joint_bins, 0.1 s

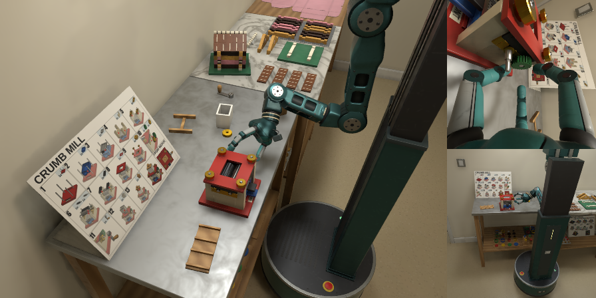R joints -9 -13 121 53 -100 -1, 358 235 942, 51 79 -33, 78 -27 56, 45, tips 0 -31 152, 28 16 153, -27 15 153. Torso joints 717. Base. Camera 89 965 1700, 28 -67 -69, -92 -39 0

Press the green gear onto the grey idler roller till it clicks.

126 128 128 128 130 129 78 128 128 128 128 128 128 128 128 128 128 128 128 128
